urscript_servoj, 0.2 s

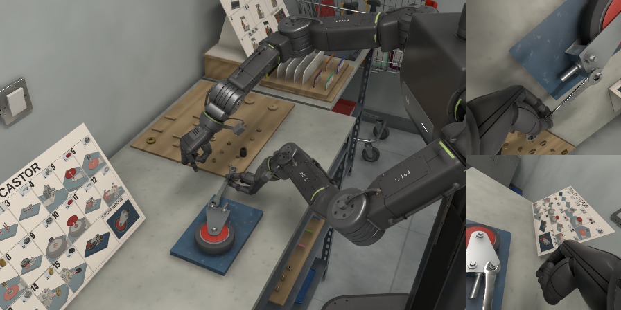R joints 76 31 -93 81 58 -46 37, 625 -86 140, 0 0 -100, 90 43 0, 0, tips 18 37 68, 14 40 105, 5 37 63, -9 34 56, -19 32 50. L joints 46 5 -88 80 0 -57 -109, 537 -127 63, 91 -42 -6, 6 -3 100, 0, tips 14 -32 105, 21 -43 106, 7 -43 105, -9 -36 47, -18 -35 43. Torso joints 840. Base. Camera 580 904 938, -4 -79 -61, -100 5 0
servoj([1.3298, 0.5393, -1.6211, 1.4162, 1.0082, -0.8080, 0.6404]) # right
rq_move(255) # right
set_thumb([0.018, 0.037, 0.068]) # right
set_index([0.014, 0.040, 0.105]) # right
set_middle([0.005, 0.037, 0.063]) # right
set_ring([-0.009, 0.034, 0.056]) # right
set_little([-0.019, 0.032, 0.050]) # right
servoj([0.8034, 0.0835, -1.5295, 1.3938, 0.0033, -0.9866, -1.9109]) # left
rq_move(255) # left
set_thumb([0.014, -0.032, 0.105]) # left
set_index([0.021, -0.043, 0.106]) # left
set_middle([0.007, -0.043, 0.105]) # left
set_ring([-0.009, -0.036, 0.047]) # left
set_little([-0.018, -0.035, 0.043]) # left
set_torso([0.840])
set_base([0.000, 0.000, 0.0000])

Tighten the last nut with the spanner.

set_little([-0.019, 0.033, 0.050]) # right
servoj([0.8044, 0.0897, -1.5292, 1.3934, 0.0045, -0.9809, -1.9120]) # left
set_thumb([0.019, -0.060, 0.091]) # left
set_index([0.014, -0.024, 0.096]) # left
set_middle([0.004, -0.032, 0.098]) # left
set_base([0.000, 0.000, -0.0004])
